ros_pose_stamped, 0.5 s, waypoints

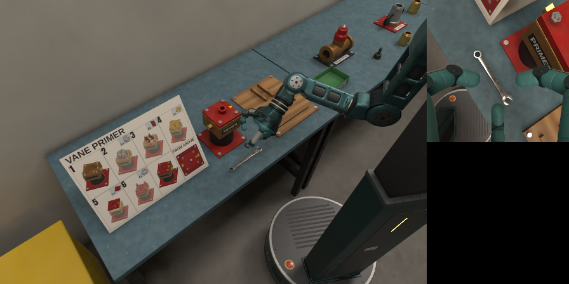R 185 387 138, 13 46 -88, 88 -45 -11, 50, tips 0 -34 137, 29 17 138, -29 17 138. Base. Camera -452 591 950, 62 -8 -78, -15 -99 -2
pose: {position: {x: 0.1855, y: 0.3866, z: 0.1380}, orientation: {x: -0.834, y: -0.495, z: -0.177, w: 0.169}}
gripper: {position: 0.0505}
thumb: {thumb_x: 0.0000, thumb_y: -0.0336, thumb_z: 0.1374}
index: {index_x: 0.0288, index_y: 0.0166, index_z: 0.1376}
middle: {middle_x: -0.0292, middle_y: 0.0169, middle_z: 0.1377}
base: {forward: 0.0000, left: 0.0000, turn_left: 0.000}

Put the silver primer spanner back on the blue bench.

pose: {position: {x: 0.1851, y: 0.3867, z: 0.1843}, orientation: {x: -0.808, y: -0.480, z: -0.246, w: 0.235}}
gripper: {position: 0.0504}
thumb: {thumb_x: 0.0000, thumb_y: -0.0335, thumb_z: 0.1374}
index: {index_x: 0.0286, index_y: 0.0165, index_z: 0.1377}
middle: {middle_x: -0.0292, middle_y: 0.0171, middle_z: 0.1378}
base: {forward: 0.0001, left: 0.0000, turn_left: 0.000}
